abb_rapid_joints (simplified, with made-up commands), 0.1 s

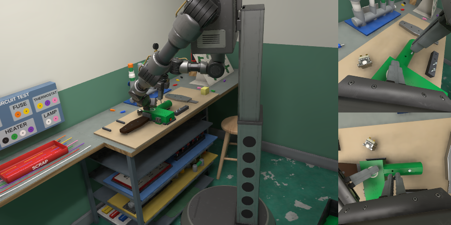R joints -2 4 -3 104 -28 -90 46, 426 -236 116, 21 -5 -98, -24 -97 0, 8. L joints 43 -10 -88 32 -26 16 28, 468 -184 79, 2 -80 -60, -100 -2 0, 0. Torso joints 945. Base. Camera -134 1411 797, 27 -87 -41, -96 -26 -8
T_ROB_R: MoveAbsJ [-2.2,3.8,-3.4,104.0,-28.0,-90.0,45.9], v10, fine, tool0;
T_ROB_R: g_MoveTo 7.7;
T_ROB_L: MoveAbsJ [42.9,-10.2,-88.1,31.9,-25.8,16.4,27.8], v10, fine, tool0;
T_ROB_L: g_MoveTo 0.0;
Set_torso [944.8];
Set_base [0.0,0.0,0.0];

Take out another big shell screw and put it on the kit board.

T_ROB_R: MoveAbsJ [-9.2,2.8,0.5,110.9,-28.9,-90.1,43.0], v300, fine, tool0;
T_ROB_R: g_MoveTo 0.0;
T_ROB_L: MoveAbsJ [42.8,-11.2,-88.9,29.5,-26.0,16.7,27.9], v100, fine, tool0;
